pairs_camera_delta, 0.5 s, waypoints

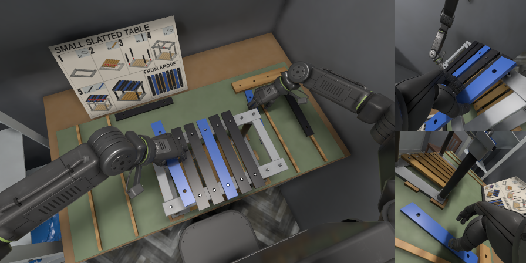R 238 -88 865, -1 39 92, -98 19 -9, 40, tips 12 13 105, 20 66 106, 6 66 105, -8 33 55, -18 33 50. L -66 75 589, -3 37 93, -91 37 -18, 25, tips 13 -21 105, 20 -58 105, 5 -58 105, -9 -36 47, -18 -35 43. Base. Camera 847, 2 -38 -92

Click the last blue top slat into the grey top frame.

R: position x=+3 y=+6 z=+18 rotation rx=+0.5 ry=+0.1 rz=+0.4 grip=+1 thumb thumb_x=+0 thumb_y=+0 thumb_z=+0 middle middle_x=+0 middle_y=+1 middle_z=+0 ring ring_x=+0 ring_y=+0 ring_z=+0 little little_x=+0 little_y=+0 little_z=+0 | L: position x=+8 y=+23 z=+5 rotation rx=-0.9 ry=+2.1 rz=+3.1 grip=-15 thumb thumb_x=+2 thumb_y=-22 thumb_z=-7 index index_x=-1 index_y=+11 index_z=-3 middle middle_x=+0 middle_y=+10 middle_z=-3 ring ring_x=+0 ring_y=+1 ring_z=+0 little little_x=+1 little_y=+1 little_z=+1 | base forward=+0 left=+0 turn_left=+0.0
